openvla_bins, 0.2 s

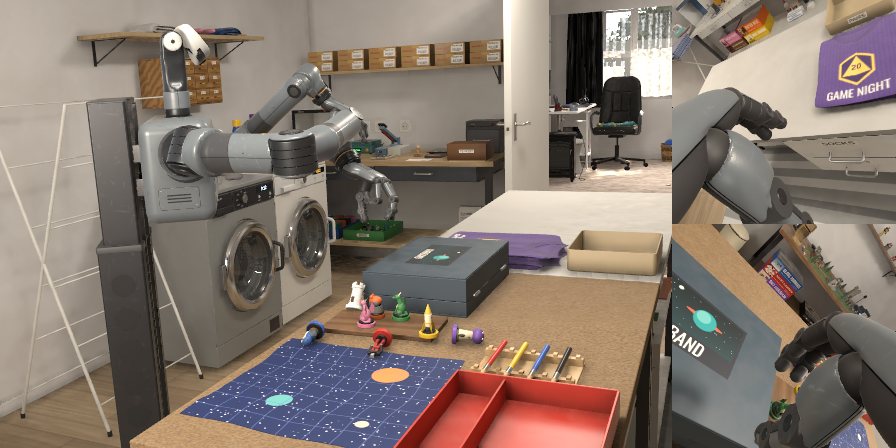R 99 -21 1817, 7 100 -6, 82 -10 -57, 52, tips 17 12 124, 27 80 125, 6 81 125, -13 40 67. L 28 -256 2315, 6 98 21, -99 9 -13, 96, tips 17 13 122, 29 -106 123, 6 -107 125, -13 -40 67. Base. Camera 546, -5 -98 -19

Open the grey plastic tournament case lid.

122 140 121 122 155 128 123 128 126 128 128 128 128 128 127 128 128 128 128 128 128 128 128 128 128 255 128 128 128 128 128 128 128 128 128 128 128 128 128 128 128
